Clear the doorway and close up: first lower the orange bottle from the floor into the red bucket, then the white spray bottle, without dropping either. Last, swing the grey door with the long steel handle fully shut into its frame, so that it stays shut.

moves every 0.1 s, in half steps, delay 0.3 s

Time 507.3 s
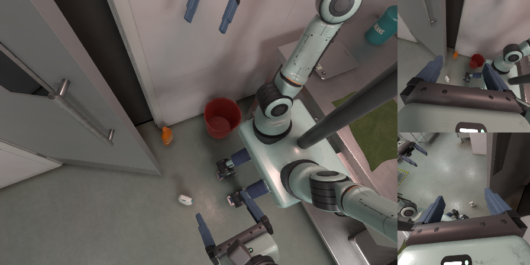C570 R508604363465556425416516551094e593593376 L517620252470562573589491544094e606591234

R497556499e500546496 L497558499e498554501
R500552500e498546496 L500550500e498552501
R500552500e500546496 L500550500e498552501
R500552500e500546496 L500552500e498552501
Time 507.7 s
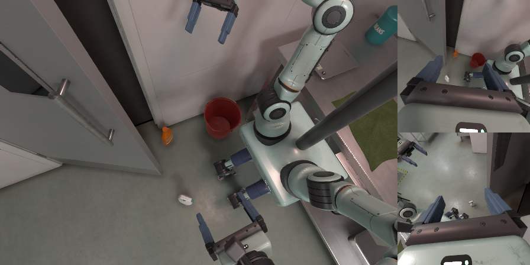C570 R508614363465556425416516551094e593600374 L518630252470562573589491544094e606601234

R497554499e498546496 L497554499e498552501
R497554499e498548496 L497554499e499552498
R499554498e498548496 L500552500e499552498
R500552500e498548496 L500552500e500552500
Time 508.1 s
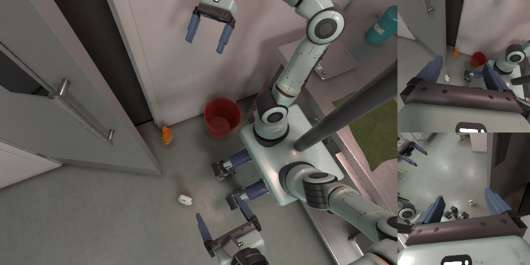C570 R508623363465556425416516551094e593608374 L518639253470562573589491544094e606610235

R500550500e497548495 L499552498e500552500
R500552500e497550495 L499552498e497552499
R500552500e497550495 L500552500e499554498
R500554500e496552493 L500552500e499554498
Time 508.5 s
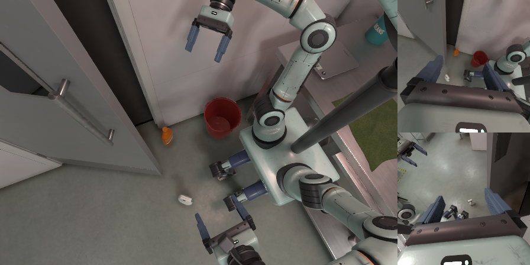C570 R508633363465556425416517551094e593617373 L518648252470562573589491544094e606619235

R500552500e495552494 L500552500e499554498
R500546500e494552492 L500546500e499554498
R500536500e492552493 L500536500e500554500
Re492536493 L501520502e500538500
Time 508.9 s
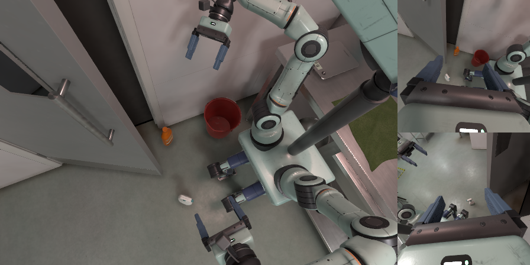C570 R508642363465556425416516551094e592625372 L518657252470562573589491544094e606628234

hold
R500502500
hold
hold
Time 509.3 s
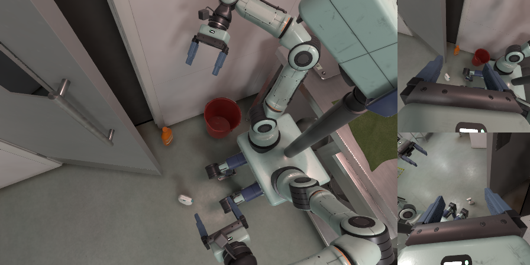C570 R508648363465556425416516551094e591634371 L518664252470562573589491544094e606637234

hold
hold
R500502500
R496508502502498499500
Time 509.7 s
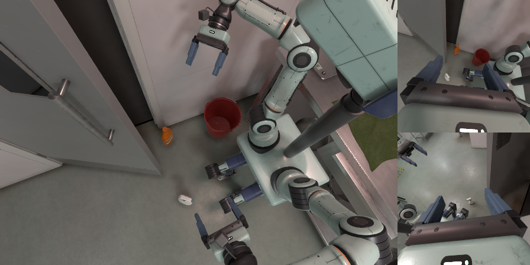C570 R508648363465556425416516551094e591634370 L518664253470562573589491544094e606637234

R492520502508496498500
R484536503513494496500
R476554505521492492500
R470570508527486491500
R465588510534482488500
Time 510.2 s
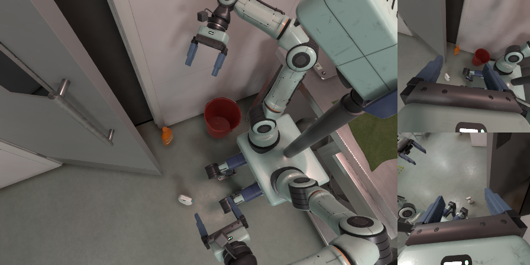C570 R507650363467558426415516550094e590634370 L518664252470562573589491544094e606637234

R463602516538476486500
R464616522543470483500
R468626529547462482500
R471636536550454480500
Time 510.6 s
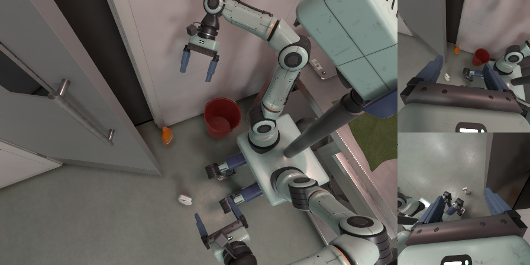C570 R502663365476571434412513545094e583634370 L518664252470562573589491544094e606637234

R476642543551446477500
R480646550551438473500
R484646559549430469500
R485644565548422466500
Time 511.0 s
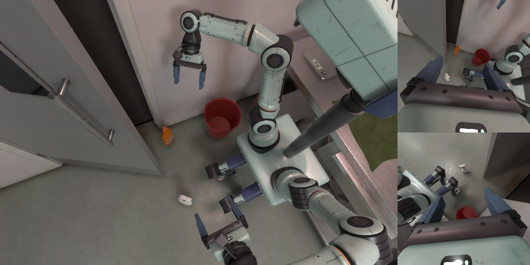C570 R497685370499588453405513527094e569634370 L518664252470562573589491544094e606637234

R486642571543414461500
R485638574539406457500e381558485
R483634575533400453500
R479630575526396447500
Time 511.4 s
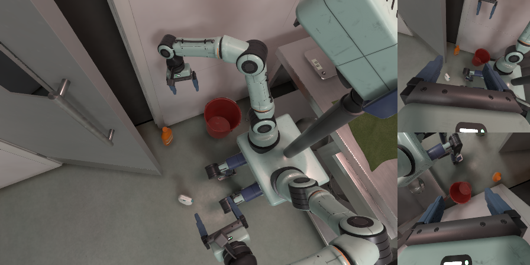C570 R494710380530594487405529492094e550638368 L518664252470562573589491544094e606637234

R473628571519392444500
R464628562512390438500e399600485
R458630552507390437500e409606487
R453634541502392432500e417614489
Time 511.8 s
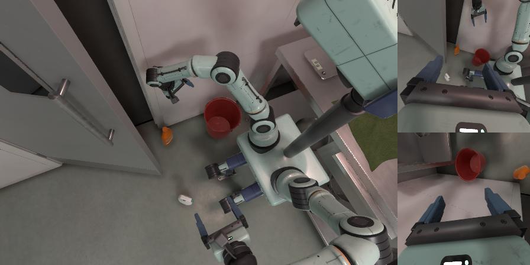C570 R491733393552581528436559450094e529650366 L518664253470562573589491544094e606637234

R451638528500394431500e426616485
R451644513496396428500e436618482
R450648498493398430500e446620486
R450652484491400431500e458618487
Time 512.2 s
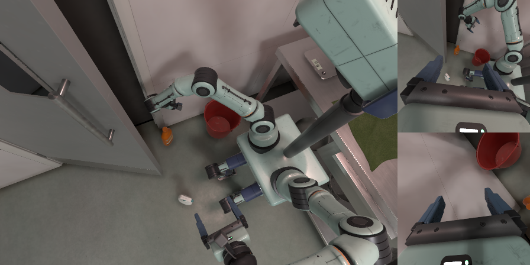C570 R484756402548559565504573431094e512668363 L518664252470562573589491544094e606637234

R453652472489404436500e469610486
R458648460487408442500e479600493
R465644450485414447500e486594494
R475636443485420452500e491586495
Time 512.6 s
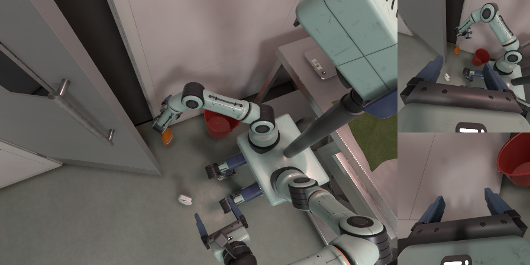C570 R476781402524546585569554452094e502689361 L518664252470562573589491544094e606637234

R483628437486426458500e496580495
R488614435486434462500e499570498
R493600436489442468500e502562499
R496584442489450474500e504552503
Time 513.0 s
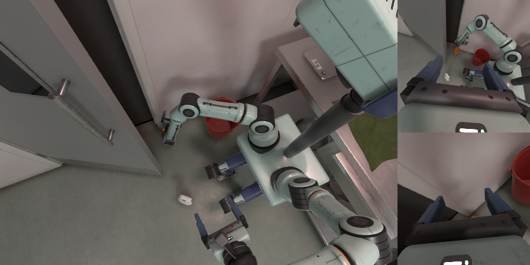C570 R470806393495551586597523492094e499706359 L518664253470562573589491544094e606637234

R499568447490458480500e504540505
R501554457490466485500e504530503
R501540466493474490500e503522501
R502528477495482494500e502516499
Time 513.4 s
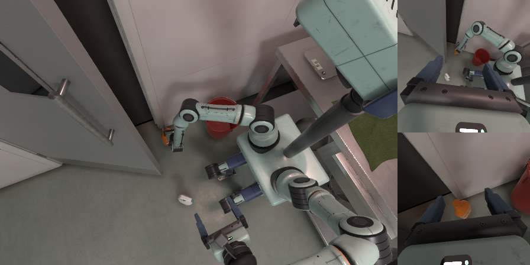C570 R468823383477559577597505525094e499718359 L518664252470562573589491544094e606637234

R500516487e502510504
Re501504502
R500502500499500498500
hold
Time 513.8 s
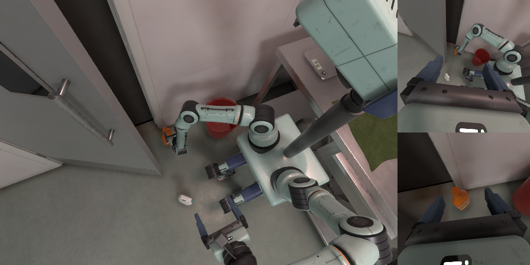C570 R469830377470564571592500539094e499722359 L518664252470562573589491544094e606637234

hold
R500500500
R495508503500496500500
R487522509500490500500
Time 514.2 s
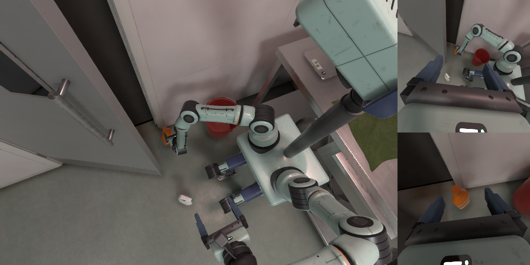C570 R469830377470565570592500540094e500723359 L518664252470562573589491544094e606637234

R476540519500482500500
R467554527500476500500
R459564531500472500500
R456568533501470502500
R458568532500472500500
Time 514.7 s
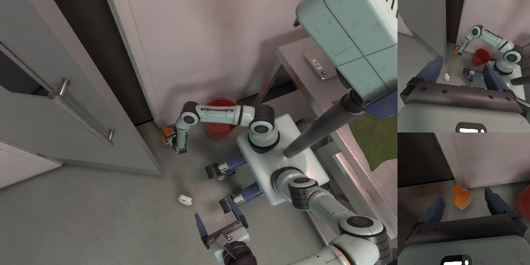C570 R466835379465564568589500545094e500725359 L518664252470562573589491544094e606637234

R460564533500476500500
R463556534500482500500
R467550532
R472542529498494501500
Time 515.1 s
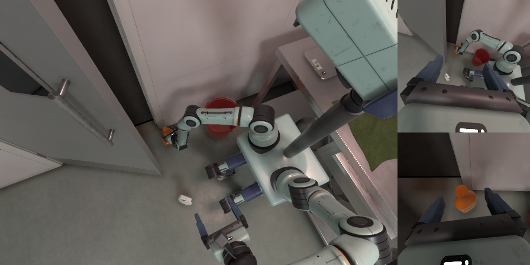C570 R459846384454564562580500560094e503735360 L518664252470562573589491544094e606637234

R477534525
R483524520
hold
hold
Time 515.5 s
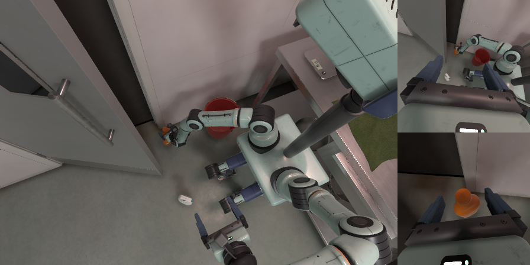C570 R453855390451564558576500565094e507746361 L518664252470562573589491544094e606637234

hold
R500500500500500500460
R500500500500500500460
R500500500500500500460
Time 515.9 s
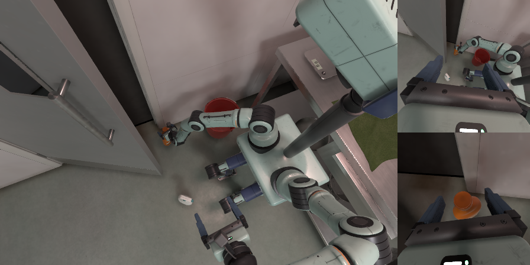C570 R451857392450564558576500565094e509750361 L518664252470562573589491544094e606637234

R500500500500500500460
R500500500500500500460
hold
hold
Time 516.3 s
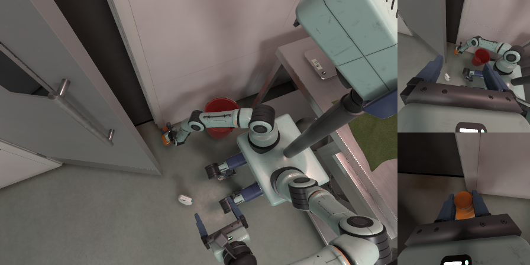C570 R451857392450564558576500565039e509750361 L518664252470562573589491544094e606637234

hold
R503482501
R506460504e480452519
R513424509501504502500e468414529
R517394516502510504500e463388534
R532374520503516501500e463374534
R545370523503520501500e472366529
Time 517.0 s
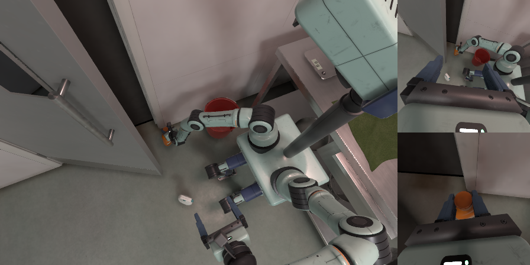C570 R453856391451565557576500565038e508748362 L517664253470562573589491544094e606637234

R554368529503524501500e483368528
R561372533501528502500e493376526
R567378536501532502500e502382526
R570382539503534501500e508390525 Le500498500
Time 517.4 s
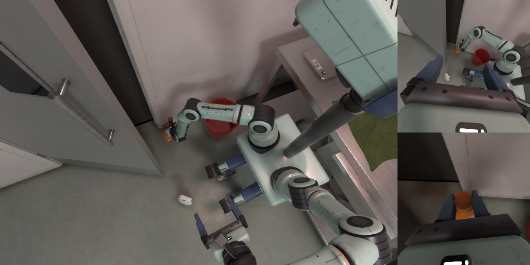C570 R458838394455565561580500559038e502728368 L517664253470562573589491544094e606637234

R577384538503536501500
R582388540503536501500
R586392540501538502500
R592396542503540501500
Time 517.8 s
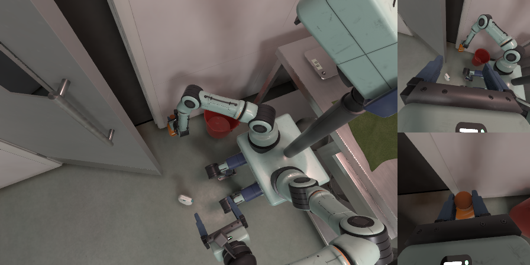C570 R469818400466565568589500545038e502707372 L517664253470562573589491544094e606636234

R594400543503540501500
R601406542503542501500
R606412544503542501500
R611418544503542501500
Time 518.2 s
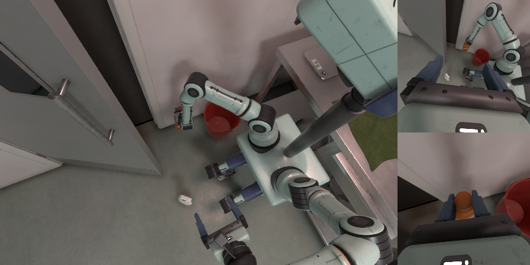C570 R484801406481565574597500525038e506690376 L517664253470562573589491544094e606637234

R616426546502540499500
R619436544502540499500e552440519
R623448542502538499500
R628460542502538499500
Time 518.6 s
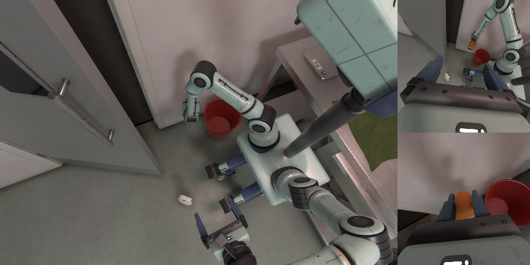C570 R501787413499565576600500501038e513675378 L517664253470562573589491544094e606637234

R629472541502536499500
R629486541502534499500
R628502540502532499500
R626514539500528500500
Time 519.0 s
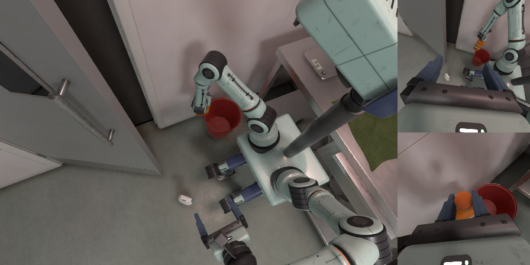C570 R522778421517565574598500478038e521666382 L517664253470562573589491544094e606637234

R617524534500524500500
R603526530500520500500
R579522521502514499500
R554514516502510499500
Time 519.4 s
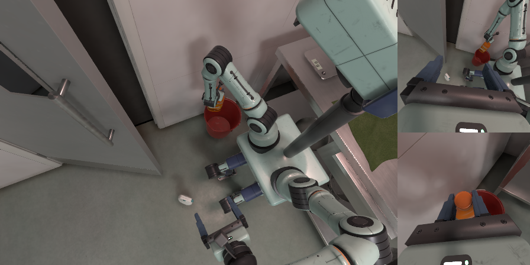C570 R545778428531565570591500459038e525665387 L517664253470562573589491544094e606637234

R529506508
hold
hold
R502494499
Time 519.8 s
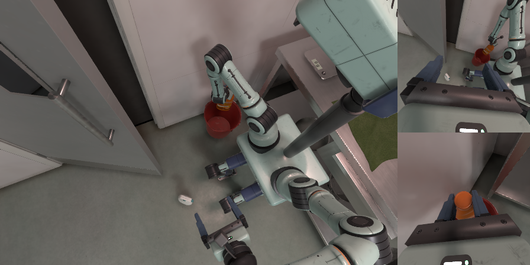C570 R560783433538564567587500451038e526671394 L518664253470562573589491544094e606637234

hold
hold
hold
hold
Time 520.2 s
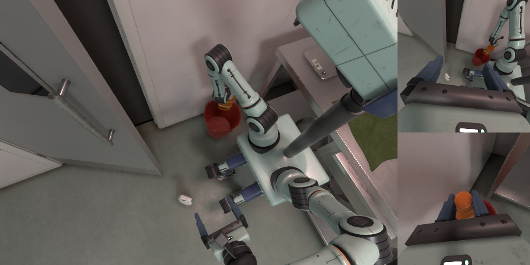C570 R562783433538565566587500450038e526672395 L518664253470562573589491544094e606637234

R499516498
R499540498e491550522
R499576498
R499600498
R499618498
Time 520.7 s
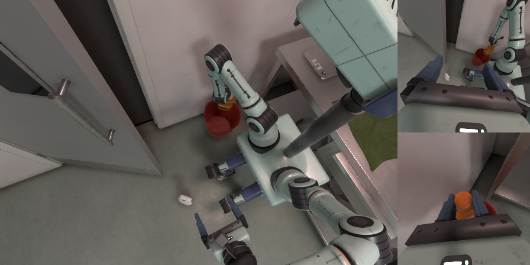C570 R562785433538564566587500450038e526672395 L518664253470562573589491544094e606637234

R498624496
R498626496
R498626496
R498628496
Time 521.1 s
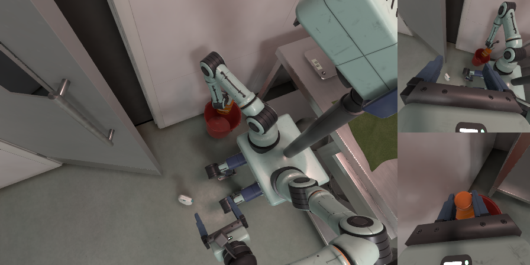C570 R562803433538564566586500450038e523690401 L518664253470562573589491544094e606637234

R499626498e512628501
R499626498
R499622498
R499612498
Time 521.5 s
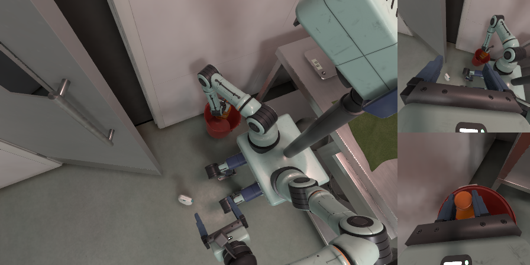C570 R562826433538564566586500450038e521713403 L518664253470562573589491544094e606637234

R498596496
R499570498
R498546496
R499522498
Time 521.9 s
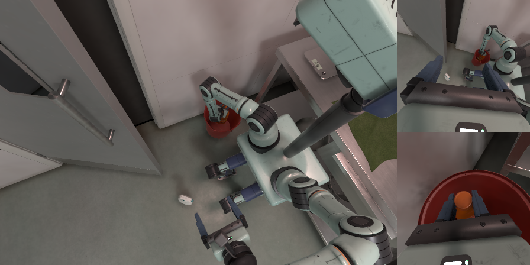C570 R562848433539564566586500450038e524735402 L517664253470562573589491544094e606637234

hold
hold
hold
R499496498
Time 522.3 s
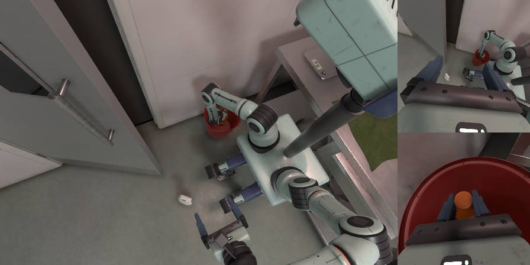C570 R562856433538564566586500450038e527745399 L518664252470562573589491544094e606637234

hold
hold
hold
R499496498
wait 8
R500500500500500500523
hold
hold
hold
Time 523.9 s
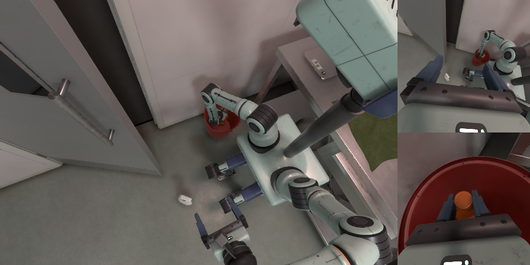C570 R562856433538564566587500450038e526745399 L518664253470562573589491544094e606637234

R497496495
R492482488
R481466476
R466448454
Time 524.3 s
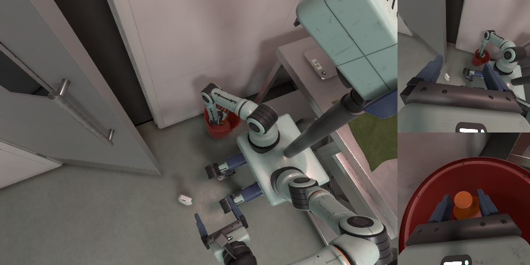C570 R562856433538564567587500450061e526745399 L518664252470562573589491544094e606637234

R452440434498498501500
R436438415496490502500
R429444405493482504500e449444460
R426452398491476504500e453454454
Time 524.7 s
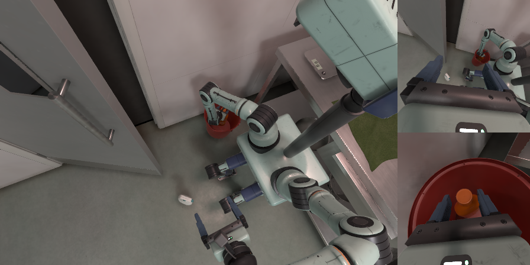C570 R559851429538564566587500450061e523740398 L518664253470562573589491544094e606637234

R423458397491474504500e456458450
R421464394490470503500e457464443
R420468392490468503504
R421472389487464502500
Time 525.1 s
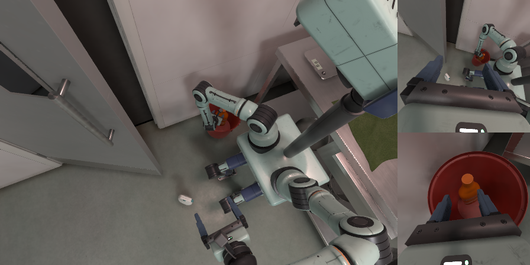C570 R547841414531567567591500458061e514730391 L518664252470562573589491544094e606637234

R423474388487462502506
R424476386487460502500
R426478385487458502507e474478433
R428482384489458501500e477484431
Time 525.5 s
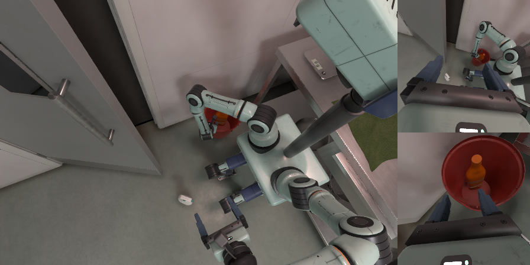C570 R533835396517572567597500475065e507724381 L518664252470562573589491544094e606637234

R430482385491456500506e480482432
R433484381491456500500e483486428
R436486382491454500506
R438488381493454499500
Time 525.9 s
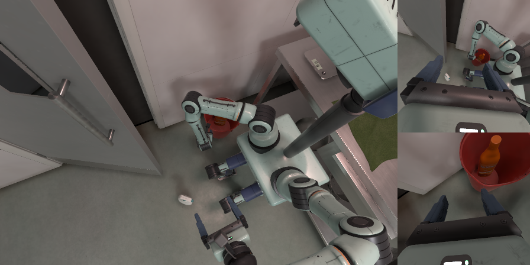C570 R520831376500577564600500500078e501720369 L518664252470562573589491544094e606637234

R442490381495454498504
R446490380495454498500
R449492378495456498500
R451492377496454497500e502500432
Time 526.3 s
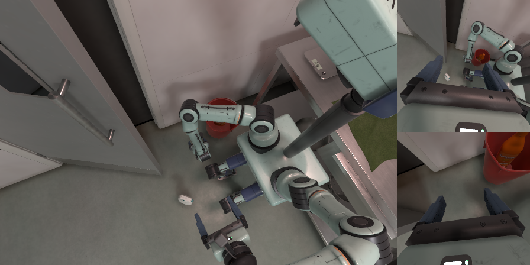C570 R508829356484580558596500526090e499718356 L518664252470562573589491544094e606637234

R456494373497454499500
R461496370499454498500
R467500365498456501500
R475502363500456500500
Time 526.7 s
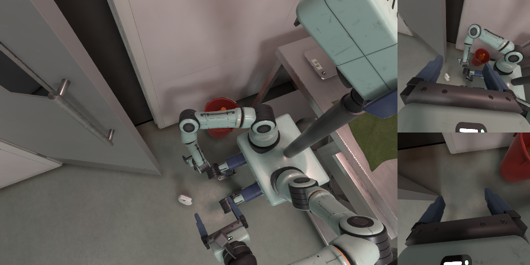C570 R499827335471582549586500551094e498716343 L518664252470562573589491544094e606637234

R483504361500458500500e521518421
R495506362501458502500e526522421
R507512363501462502500e532528420
R521516365499464503500e539532416
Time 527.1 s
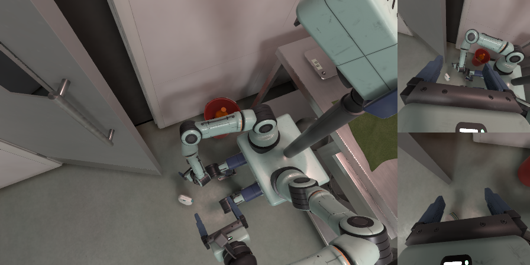C570 R493827312459582539569500572094e500718329 L518664252470562573589491544094e606637234

R532522373499468503500e545536418
R540526387499472503500e546540426
R540528405501476502500
R527524429501484502500
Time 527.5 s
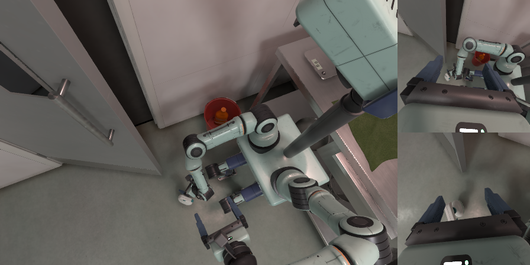C570 R493829288450582529550499587094e505722315 L518664252470562573589491544094e606637234

R515518453501490502500
R504512476
hold
hold
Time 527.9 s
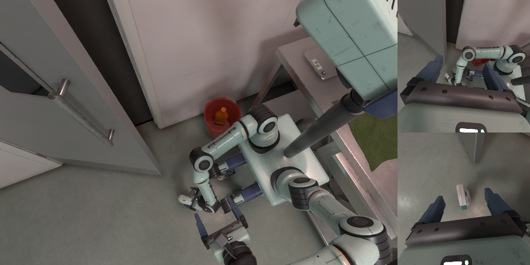C570 R499833271446581522537500593094e513729303 L518664252470562573589491544094e606637234

hold
R491520504500498500500
R482542509
R472566516500496500500
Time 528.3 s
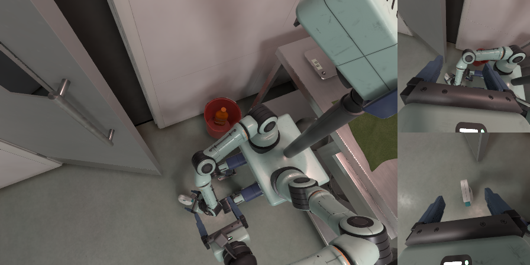C570 R499834267445581521535500594094e515730301 L518664252470562573589491544094e606637234

R468576516
R463574516e515560517
R465568515
R468554511
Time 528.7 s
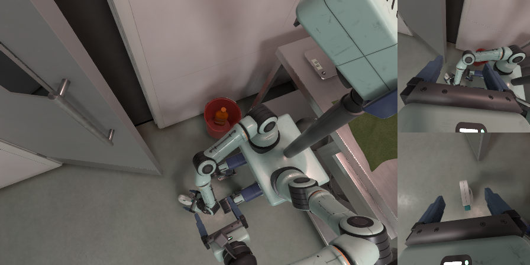C570 R496842269444581520534499594094e516734301 L518664252470562573589491544094e606637234

R475544508
R484528503
R493514504
hold
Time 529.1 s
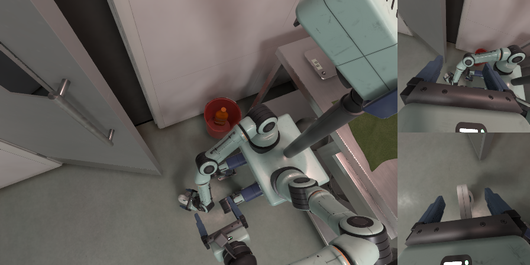C570 R490853271444581520533500594094e519744304 L518664252470562573589491544094e606637234

R501500502500498500460
R500500500500498500460
R500500500500500500460
R500500500500500500460
